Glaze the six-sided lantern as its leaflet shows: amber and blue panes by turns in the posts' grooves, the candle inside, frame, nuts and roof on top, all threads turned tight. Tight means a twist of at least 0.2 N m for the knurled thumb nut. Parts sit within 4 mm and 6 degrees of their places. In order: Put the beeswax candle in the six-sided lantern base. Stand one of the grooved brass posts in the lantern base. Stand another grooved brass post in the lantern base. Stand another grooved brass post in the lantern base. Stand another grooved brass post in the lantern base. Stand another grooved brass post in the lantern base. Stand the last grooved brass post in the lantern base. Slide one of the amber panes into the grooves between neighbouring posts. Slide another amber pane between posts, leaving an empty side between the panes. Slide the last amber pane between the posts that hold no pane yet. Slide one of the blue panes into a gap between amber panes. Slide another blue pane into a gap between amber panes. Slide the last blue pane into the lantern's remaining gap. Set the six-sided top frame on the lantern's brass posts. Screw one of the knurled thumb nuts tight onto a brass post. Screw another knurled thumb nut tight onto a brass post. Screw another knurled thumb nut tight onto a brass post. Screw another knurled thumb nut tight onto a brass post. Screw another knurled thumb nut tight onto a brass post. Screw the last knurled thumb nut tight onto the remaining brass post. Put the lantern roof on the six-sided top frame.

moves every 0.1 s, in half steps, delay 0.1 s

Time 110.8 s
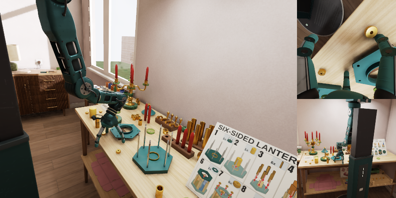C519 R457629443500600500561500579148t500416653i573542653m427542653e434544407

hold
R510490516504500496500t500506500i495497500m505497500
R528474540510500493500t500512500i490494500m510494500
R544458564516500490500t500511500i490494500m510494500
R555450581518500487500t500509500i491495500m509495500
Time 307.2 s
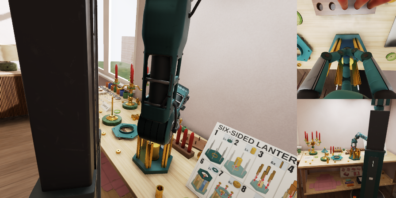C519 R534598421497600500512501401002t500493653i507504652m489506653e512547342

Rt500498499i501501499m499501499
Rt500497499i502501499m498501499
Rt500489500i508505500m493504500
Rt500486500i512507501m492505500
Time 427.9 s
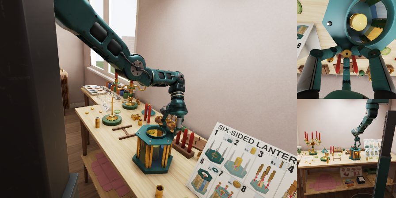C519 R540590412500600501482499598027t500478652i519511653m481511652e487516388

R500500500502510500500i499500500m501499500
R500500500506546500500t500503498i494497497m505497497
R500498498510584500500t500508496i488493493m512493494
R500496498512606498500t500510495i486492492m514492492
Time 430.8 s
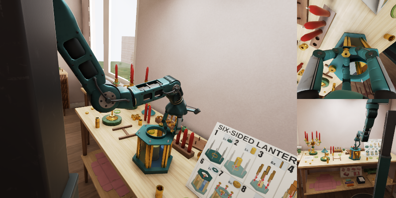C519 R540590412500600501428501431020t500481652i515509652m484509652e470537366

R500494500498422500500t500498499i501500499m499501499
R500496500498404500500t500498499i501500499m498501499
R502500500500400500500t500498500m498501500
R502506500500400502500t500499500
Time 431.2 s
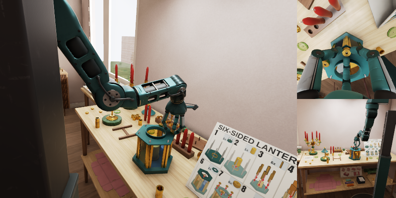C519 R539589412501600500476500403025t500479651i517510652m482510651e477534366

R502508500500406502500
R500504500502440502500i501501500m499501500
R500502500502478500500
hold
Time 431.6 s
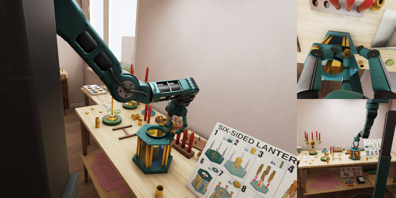C519 R540590412500600500530501404026t500478651i518510651m481511652e485528368

Rt500499501i502501501m499501501
Rt500498501i502501501
Ri502501501m499501501
hold
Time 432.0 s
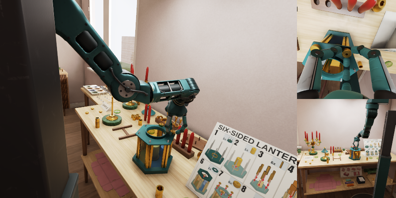C519 R540590412500600501530501405029t500477652i520511652m480512652e485528368

hold
hold
R500498498
hold
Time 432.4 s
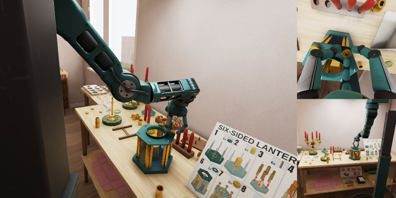C519 R540590412500600501530500404030t500476652i520512652m479512653e485528368

hold
Rt500505500i495497500m505497500
R500500500498502500500t500510500i490494500m510494500
Rt500511500m510494500
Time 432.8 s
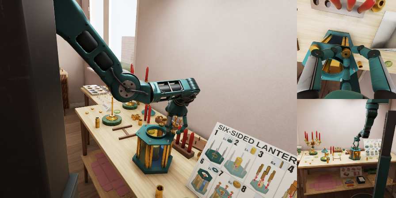C519 R540590412500600500529500404022t500480652i516509653m483510653e485528368

R500500500500510500500t500503498i495497497m506497497
R500502500500542500500t500510493i486492490m516491489
R500502500500576500500t500519488i476486481m526485480
R500500500500594500500t500522487i473485480m527484479
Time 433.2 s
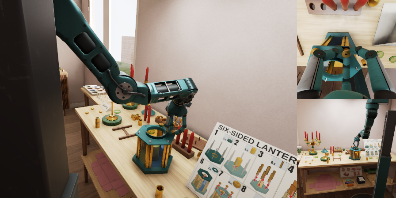C519 R540590412500600499500499400018t500481652i514508651m485508652e480532367

R500498502500600498500t500523486i473485480m527484479
R498498504500602498500t500524486i476486483
R498498506502596498500i478487484m528483479
R500498508502562498500m528483479
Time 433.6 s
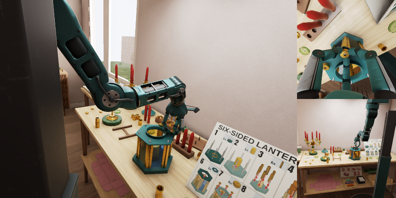C519 R539590411499600500435500424017t500480652i513507650m486508651e471537366

Ri477486483m526484481
R504498502i475485482m525484481
Ri474484481m525484481
Rt500518491i480488488m520487487
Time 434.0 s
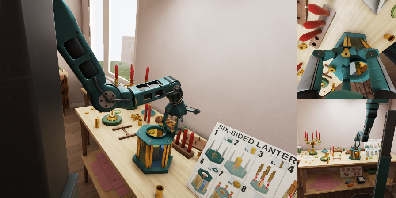C519 R539590412499600500428500431018t500481651i514508651m486508651e470537366

Rt500506497i493496496m507495496
Rt500499500i501500500m499500500
Rt500499500i501501500
Rt500498500i501501500m499500500
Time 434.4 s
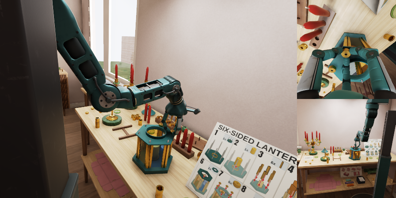C519 R540590412500600500427500431022t500480652i516509651m483510652e470537366

Rt500498500i501501500m500500499
Rt500496500i503502500m498501499
Rt500498500
hold
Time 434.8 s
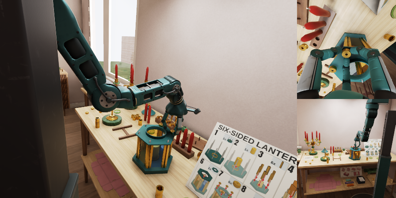C519 R540590412500600500427500431028t500476652i519511651m481511651e470537366

hold
Rt500499500i502501500m498501500
Rt500498501i503502501m497502501
hold
Rm498501501
Rm498501501
Rm497501501
hold
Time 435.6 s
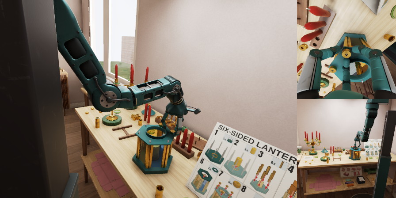C519 R540590412500600500427500431033t500474653i522513652m479512652e470537366

R498500500m497502501
R496500500
hold
Rm496502502
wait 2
R498476500m495503502
R498450500
R500440500m498501500
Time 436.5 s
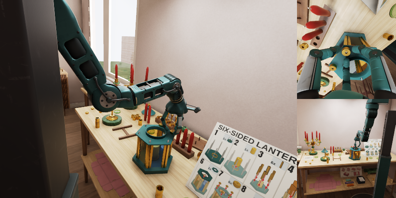C519 R539585412500600500427500431036t500474653i522513652m475514654e470537367

R500450500m502499499
R500472500
Ri501501500
hold
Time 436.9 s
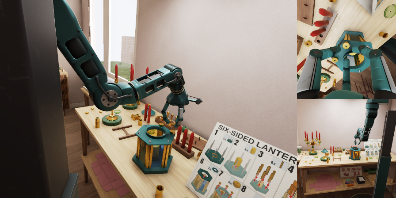C519 R539578412500600500427500431036t500474653i522513652m477514653e471536367

hold
hold
R500498500
B503500503
B510500512
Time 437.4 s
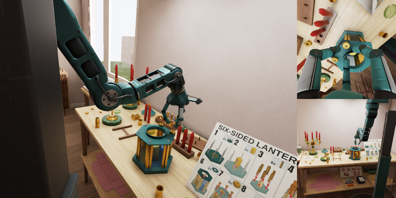C519 R539578412500600500428500431036t500474653i523513652m477513653e471536368

B521500524
R498502508 B533501536
B544502547
R495502512 B552503557
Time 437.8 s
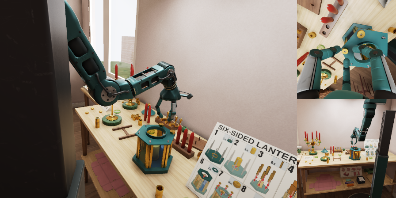C519 R528578434499600501435500424036t500474653i523513652m477513653e464536383

B559503564
R496500501 B564504568
B567504573
R496500501 B567505574
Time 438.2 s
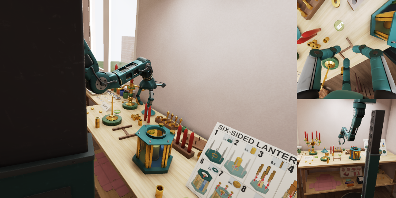C519 R497578476500600500452500413036t500474653i523513652m477513653e445536413

B566504572
B562504567
B557503562
B550503555
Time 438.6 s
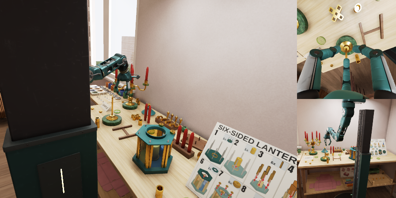C519 R458579512500600500470500404036t500474653i523513652m477513653e421536439

R504496493 B541502544
B530502533
B519501520
B508501508
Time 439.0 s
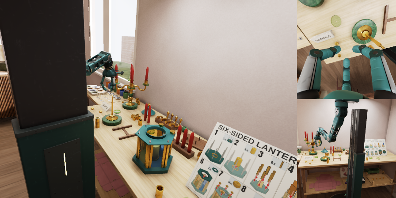C519 R435578526500600500481500402036t500474653i523513652m477513653e406536450

R508498493
hold
hold
hold
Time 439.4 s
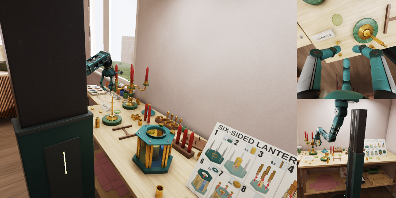C519 R436578525500600500481500402036t500474653i523513652m477513653e406536450

hold
hold
hold
R503500500
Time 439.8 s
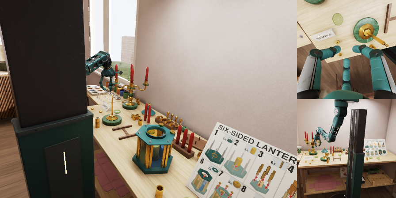C519 R435578526500600500481500402036t500474653i523513652m477513653e406536450

hold
hold
R477514500500490500500t500497500i502501500m499501500 B500500500
R454532498500480500500
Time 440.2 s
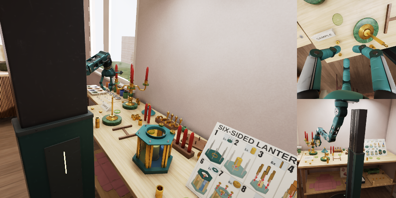C519 R434579526500600500484500401037t500474653i523513652m477513653e405537449

R431548495500470500500t500498500
R415558496500464500500
R408566496500460500500
R407570497500458500500
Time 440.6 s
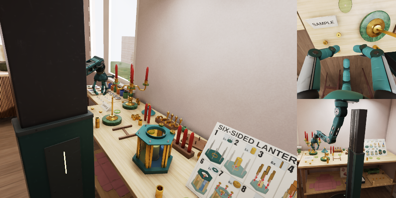C519 R417591525500600500509500400040t500472653i525514652m476514653e399540445

R410574497500456500500
R414580498502458501500
R430586497502460501500
R447586497502462501500
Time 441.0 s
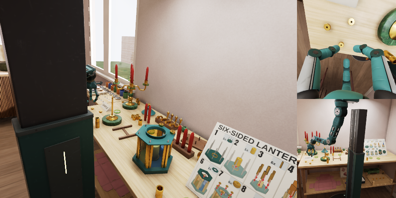C519 R399608525501600499539499408040t500472653i525514652m476514653e395541444

R470572500502472501500
R489552502502486501500
R498528499500494500500
hold
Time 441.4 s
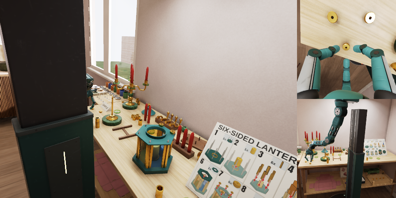C519 R395620524501600500552499414040t500472653i525514652m476514653e395539448

hold
hold
R500500500
hold
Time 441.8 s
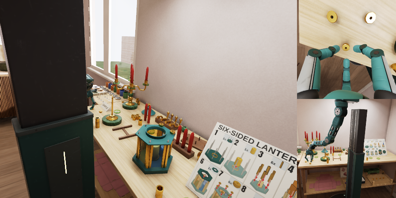C519 R395620524501600500552499414040t500472653i525514652m476514653e395539448

R499512502
R497530500502500501500
R497540500
R500536500
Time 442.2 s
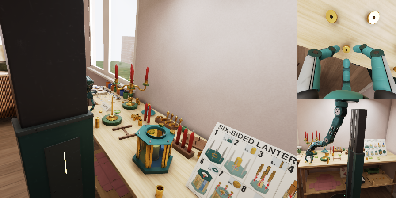C519 R395625524500600500552500414040t500472653i525514652m476514653e395537451

R500524500
R500512500
hold
hold
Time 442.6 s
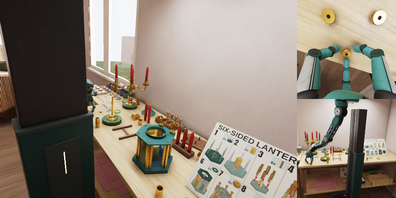C519 R395629525500600500552500414040t500472653i525514652m476514653e395536454

hold
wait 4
Rt500506500i495497500m506497500
Rt500512500i491495500m511494500
Rt500513500i490494500m511493500
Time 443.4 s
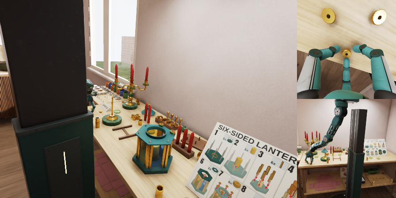C519 R395629524500600500552500414030t500477653i521512653m480512653e395536454

R500500503t500506500i491495500m506497499
Rt500500499i498499500m501499499
R500500500t500506497i494497497m509495496
Rt500512495i489494493m515491492
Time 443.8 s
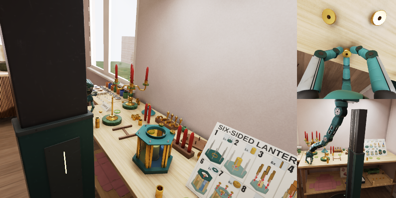C519 R395629525500600500552500414021t500481653i517510653m484509653e395536454

Ri488493493
R500486500m513492493
R500460500
R500436500
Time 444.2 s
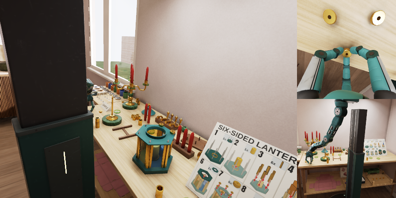C519 R395625525500600500552500414019t500483653i516509652m485509653e395537451

R501420498t500511495
R501412498t500512494i486492492m515491491
R500412500t500513493i485491491m517490490
R500422500t500514493i484490491
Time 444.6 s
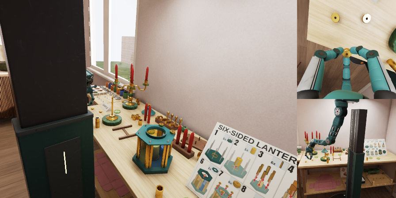C519 R395607525500600501552501414019t500483652i516509652m485509653e394541444

R500440500
R500462500
hold
R499496502
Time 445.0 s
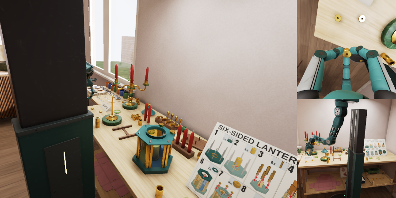C519 R395598525500600501552501414018t500483652i516509652m485509653e394541444

hold
hold
B500500497
B502500490
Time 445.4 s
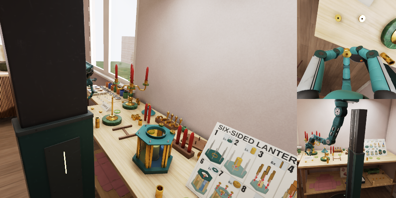C519 R395598525500600500551500414018t500483652i516509652m485509653e394541444

B504500479
R502500501 B506500468
R502500501 B507500457
B509500447
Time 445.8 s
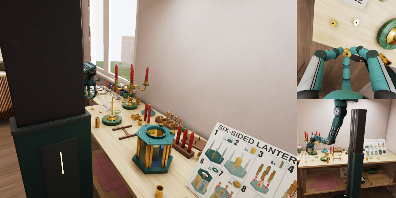C519 R404598527500600500544500410018t500483652i516509652m485509653e396541446

R503500499 B510499439
B511499432
B512499427
B513499423
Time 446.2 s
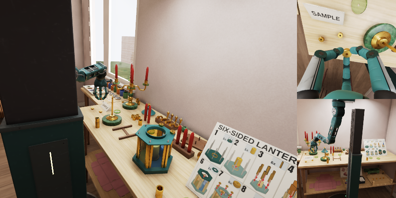C519 R427598527500600500526500403018t500483652i516509652m485509653e403541450

B514499419
B514499418
B514499418
B514499420
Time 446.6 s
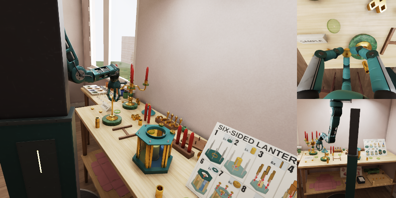C519 R453598523500600500502500400018t500483652i516509652m485509653e412541453

B513499424
B512499429
B511499436
B510499444
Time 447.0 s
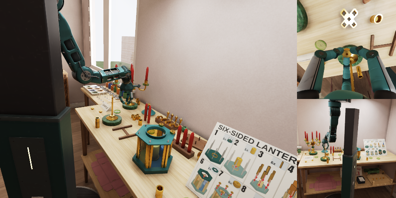C519 R475598513500600500481500402018t500483652i516509652m485509653e420541454

B508499454
B506500464
B504500475
R498498500 B503500485
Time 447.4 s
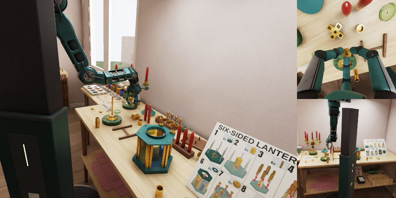C519 R486598506500600500470500405018t500483652i516509652m485509653e425541454

hold
R498500502
R498500500
Ri484490491m516490491
